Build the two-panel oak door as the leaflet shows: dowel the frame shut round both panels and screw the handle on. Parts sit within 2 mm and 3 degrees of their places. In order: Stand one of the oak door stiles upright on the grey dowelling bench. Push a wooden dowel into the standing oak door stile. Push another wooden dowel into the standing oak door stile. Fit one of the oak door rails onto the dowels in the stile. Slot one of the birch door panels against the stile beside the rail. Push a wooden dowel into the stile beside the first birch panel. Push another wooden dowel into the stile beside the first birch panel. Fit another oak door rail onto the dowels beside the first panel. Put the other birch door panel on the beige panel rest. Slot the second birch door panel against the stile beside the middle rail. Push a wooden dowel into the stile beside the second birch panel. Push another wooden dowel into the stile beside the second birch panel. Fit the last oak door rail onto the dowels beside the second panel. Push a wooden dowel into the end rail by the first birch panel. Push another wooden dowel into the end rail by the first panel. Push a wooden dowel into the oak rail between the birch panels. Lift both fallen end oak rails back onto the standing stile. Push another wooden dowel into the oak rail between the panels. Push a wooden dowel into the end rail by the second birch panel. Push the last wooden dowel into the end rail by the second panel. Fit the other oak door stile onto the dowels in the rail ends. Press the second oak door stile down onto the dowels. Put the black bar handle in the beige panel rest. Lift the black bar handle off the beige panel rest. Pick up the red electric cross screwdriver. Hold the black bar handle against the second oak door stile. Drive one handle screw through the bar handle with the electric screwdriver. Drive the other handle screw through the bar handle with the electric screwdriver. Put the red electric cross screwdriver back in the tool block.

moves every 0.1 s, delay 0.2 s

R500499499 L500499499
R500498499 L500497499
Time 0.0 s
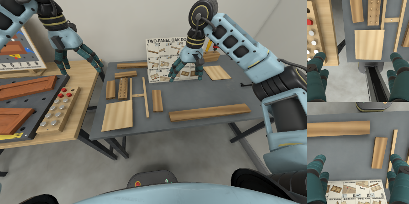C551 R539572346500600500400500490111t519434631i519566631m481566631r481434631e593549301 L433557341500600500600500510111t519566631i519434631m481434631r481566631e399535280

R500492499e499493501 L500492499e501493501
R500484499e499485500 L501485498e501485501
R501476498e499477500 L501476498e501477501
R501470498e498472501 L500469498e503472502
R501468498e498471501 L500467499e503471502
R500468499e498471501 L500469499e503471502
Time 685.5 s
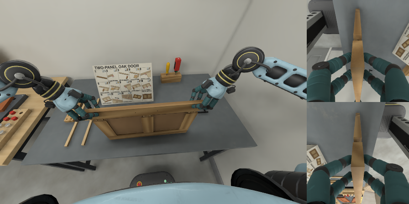C551 R550589319462592497509500400012t518486630i519514631m481514631r481486630e624548267 L440590309541591504491499600012t518513630i519485630m481486630r481514630e375552244

R499518502 L500517502
R499520503 L500518503
R499519503
hold
hold
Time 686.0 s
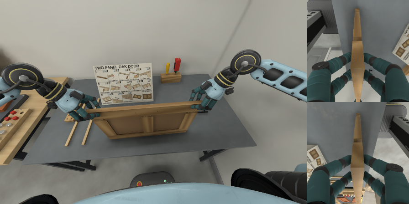C551 R550591320461592497509501400011t518486629i519514630m481514630r481486630e624549269 L440591310542591505492498600011t518513630i519485630m481486630r481514630e375553246

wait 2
L500514503
R499514503 L500512502
R499511502 L500508502
R499507502 L500504501
R499503501 L500500501
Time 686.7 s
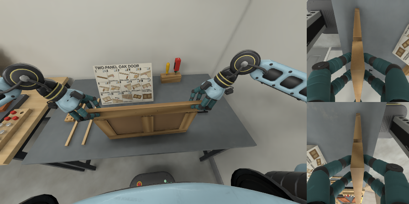C551 R551591321461592498509501400011t518486629i519514630m481513630r481486630e624549269 L440592310542590505492498600011t518513630i519485630m481486630r481514630e376553246

R499502500 L500499500
L500499499
hold
R500502498
hold
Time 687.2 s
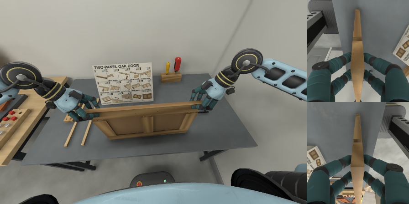C551 R551590319462592496509500400012t518486629i519514630m481514630r481486630e624548266 L440591309542591504492500600012t518513630i519485630m481486630r481514630e376553243

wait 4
L499500499
hold
hold
R500500499500500500500
hold
hold
hold
Rt501522489i500466479m500466479r500534479 Lt500476488i500535478m500535478r500467480
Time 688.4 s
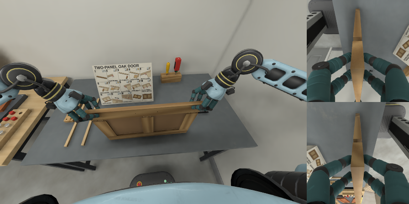C551 R551590318462592496509500400012t518486629i519514630m481514630r481486630e624548266 L440591308542591504492500600012t518513630i519485631m481486630r481514630e375553243

Rt500509496i500484493m500484493r500516493 Lt500490496i500516493m500516493r500485494
Rt500499500i500501500m500501500r500499500 Lt500501500i500499500m500499500r500501500
R500500499t500497500i500503500m500503500r500497500 Lt500503500i500497500m500497500r500503500
Rt500496500i500504500m500504500r500496500 Lt500504500i500496500m500496500r500504500
Rt500491501i500510500m500510500r500491500 Lt500510500i500491500m500491500r500510500
Rt500491501i500510500m500510500r500491500 Lm500491500
Rt500495501i500507500m500507500r500494500 Lm500494500r500506501
Lt500502501
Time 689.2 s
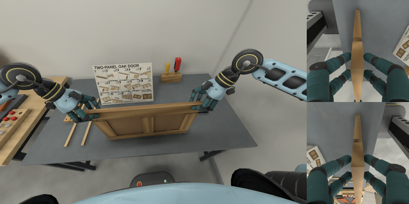C551 R551590318462592496509500400027t518478630i519521631m481521631r481478631e625548266 L440591308541591504492500600027t518522630i519478631m481478631r481521630e376553243

Lt500501501
Rt500499500 Lr500501500
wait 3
L500501498
L496515498500500506500
R498500499 L490532498499499514500
R480506497501500495500 L487542498498499519500
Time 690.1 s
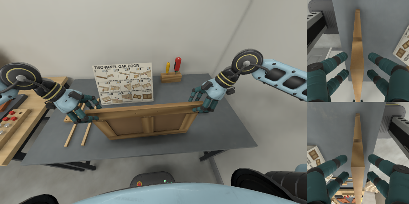C551 R551590318462592496509500400036t518474631i519526631m481526631r481474631e625548266 L440591308541591504492500600036t518526631i519474631m481474631r481526631e376553243

R456515495501500488500 L488541498498499518500
R437521493502500483500 L492529498499499512500
R427522492502500481500
R425521491503500481500e432488572
R425519490503500482500 L499501498500500501500
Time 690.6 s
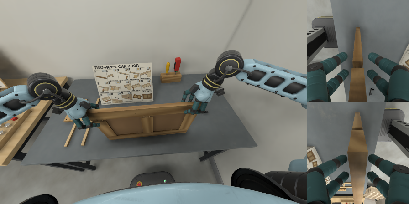C551 R539595318472596497510499400036t518474631i519526631m481526631r481474631e618547278 L435605308522598502491500600036t518526631i519474631m481474631r481526631e376555246

R426516490503500485500
R425513491502500489500
R424509491
R424505491501500497500
R425502490
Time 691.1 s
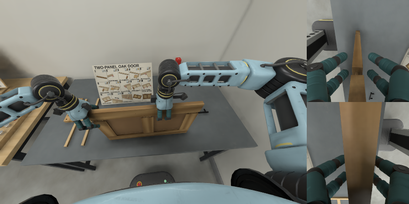C551 R509602315497600499510499400036t518474631i519526631m481526631r481474631e586543304 L435607308520598502490500600036t518526631i519474631m481474631r481526631e377556246

R426501490
R431501491501500499500 L501500499
R437502492501500497500
R447504493502500494500
R457506494502501491500
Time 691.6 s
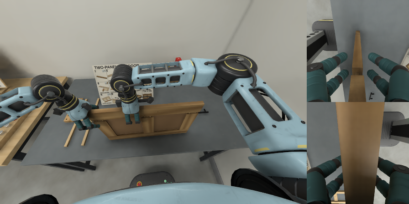C551 R478604311502600499510499400036t518474631i519526631m481526631r481474631e553544309 L435607308519598502490500600036t518526631i519474631m481474631r481526631e377556246

R472505495502501493500
hold
hold
R501501500501500500500
hold
